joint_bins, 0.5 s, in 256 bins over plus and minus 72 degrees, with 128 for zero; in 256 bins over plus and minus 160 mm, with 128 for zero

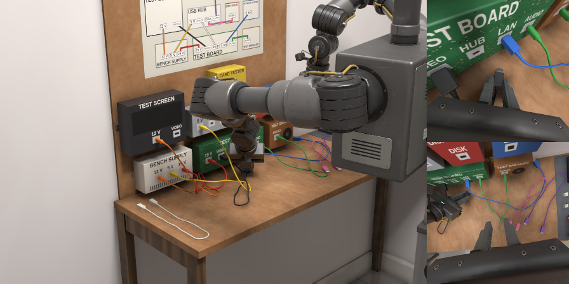R joints 123 37 -118 136 -69 -2 11, 448 -253 216, 26 -2 -97, -9 -100 0, 26. L joints 83 -1 -116 77 -29 -15 -71, 582 -116 16, 33 -48 -81, -82 -57 0, 19. Torso joints 729. Base. Camera -489 1357 780, 60 -73 -35, -78 -63 -2

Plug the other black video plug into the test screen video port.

128 128 128 129 128 128 129 60 142 136 137 151 113 121 146 23 128 128 128 128
